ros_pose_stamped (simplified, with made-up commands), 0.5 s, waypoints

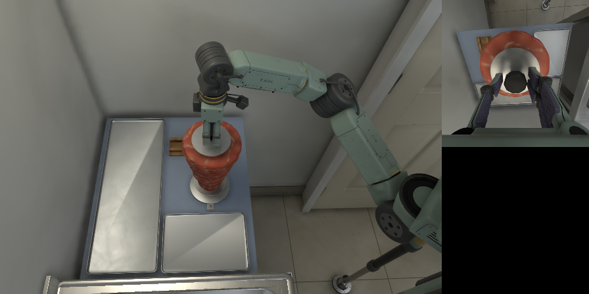R 742 179 328, 0 0 -100, -64 77 0, 48. Base. Camera 388 591 1089, 33 -43 -84, -75 -66 4
pose: {position: {x: 0.7416, y: 0.1790, z: 0.3275}, orientation: {x: 0.340, y: -0.940, z: -0.001, w: 0.001}}
gripper: {position: 0.0485}
base: {forward: 0.0000, left: 0.0000, turn_left: 0.000}

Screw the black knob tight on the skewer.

pose: {position: {x: 0.7419, y: 0.1792, z: 0.3276}, orientation: {x: 0.344, y: -0.939, z: -0.001, w: 0.001}}
gripper: {position: 0.0345}
base: {forward: -0.0001, left: -0.0002, turn_left: 0.000}
